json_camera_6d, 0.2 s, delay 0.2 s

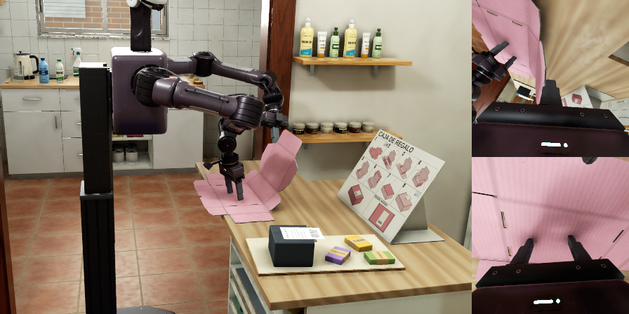R -3 137 1964, 14 92 38, -48 -27 83, 69. L 160 -59 2115, 3 92 -39, 88 16 44, 0. Base. Camera 1583, 4 -96 -29
{"right": {"position": [-0.003, 0.137, 1.964], "rotation": [-0.863, 0.302, -0.405, -0.484, -0.267, 0.833], "gripper": 0.069}, "left": {"position": [0.160, -0.059, 2.115], "rotation": [-0.467, 0.354, 0.810, 0.884, 0.156, 0.441], "gripper": 0.000}, "base": [0.000, 0.000, 0.000]}

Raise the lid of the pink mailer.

{"right": {"position": [-0.002, 0.146, 1.966], "rotation": [-0.824, 0.457, -0.335, -0.486, -0.264, 0.833], "gripper": 0.069}, "left": {"position": [0.096, -0.079, 2.093], "rotation": [-0.471, 0.354, 0.808, 0.882, 0.183, 0.434], "gripper": 0.000}, "base": [0.000, 0.000, 0.000]}
